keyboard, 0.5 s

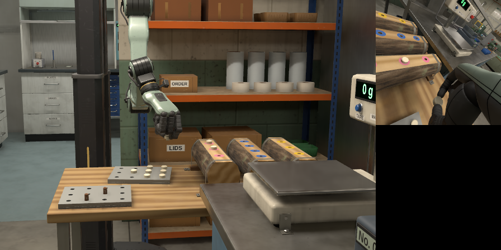R -66 349 1603, 0 100 1, 63 1 -77, 7, tips 22 36 129, 24 73 131, 8 53 78, -13 51 69. Base. Camera 1302, 0 18 98, 100 -1 0

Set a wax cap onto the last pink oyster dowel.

> d112 r5 s43 x7
